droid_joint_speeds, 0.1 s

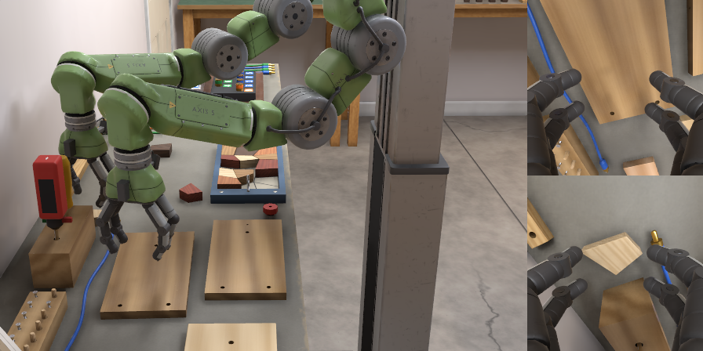R joints -30 22 31 43 140 117 11, 542 63 65, 0 0 -100, -93 36 0, 61, tips 19 -38 147, 18 38 146, -18 38 146, -18 -38 146. L joints 21 -31 64 75 52 -137 14, 396 318 90, 0 0 -100, -96 29 0, 65, tips 19 40 146, 18 -41 147, -18 -41 147, -18 41 147. Torso joints 813. Base. Camera 189 1386 679, -1 -92 -40, -100 1 0

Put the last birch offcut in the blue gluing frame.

[0.01, 0.03, -0.09, -0.02, 0.06, -0.12, 0.01, 0.52, 0.000, 0.000, 0.000, 0.000, 0.000, 0.000, 0.000, 0.000, 0.000, 0.000, 0.000, 0.000, 0.00, 0.00, 0.00, 0.00, 0.00, 0.00, 0.00, 0.49, 0.000, 0.000, 0.000, 0.000, 0.000, 0.000, 0.000, 0.000, 0.000, 0.000, 0.000, 0.000, -0.001, 0.000, 0.000, 0.00]
